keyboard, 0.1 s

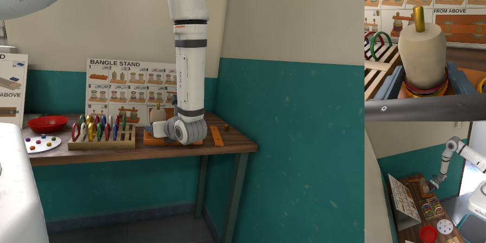R -71 250 668, -47 31 83, 87 0 50, 67. Base. Camera 302, 2 32 95, 100 -7 0

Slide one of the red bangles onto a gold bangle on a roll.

> z15
